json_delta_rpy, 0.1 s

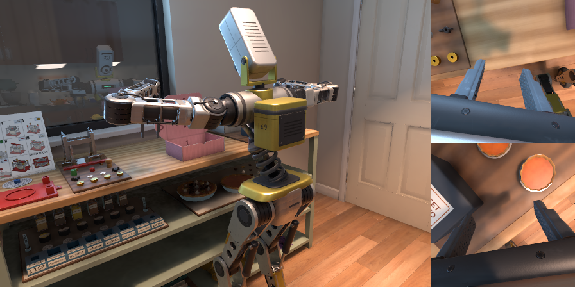R 424 -510 128, 27 -14 -95, -47 -88 0, 84. L 376 313 174, 27 0 -96, -41 -91 -11, 51. Base. Camera -765 779 453, 79 -55 -27, -58 -81 -4

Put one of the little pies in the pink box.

{"right": {"position": {"x": -0.4, "y": -20.9, "z": -5.4}, "rotation": {"roll": 0.2, "pitch": 0.1, "yaw": -1.1}}}
